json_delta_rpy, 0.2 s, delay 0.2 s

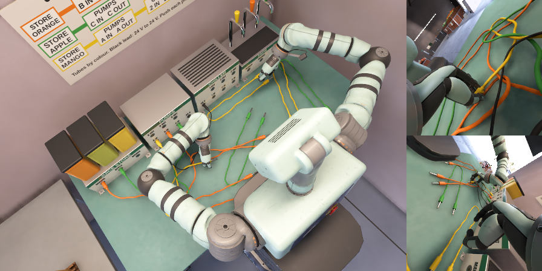R 445 -304 147, 12 1 -99, 1 100 1, 13, tips 15 22 91, 14 57 92, 5 37 62. L 371 98 16, -1 0 -100, 89 -46 -1, 9, tips 13 -27 105, 17 -49 105, 3 -49 106. Base. Camera 46 238 1104, 36 -17 -92, -64 -76 -10

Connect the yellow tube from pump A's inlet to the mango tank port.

{"left": {"position": {"x": -0.1, "y": 0.2, "z": 25.7}, "grip": 0.00}}
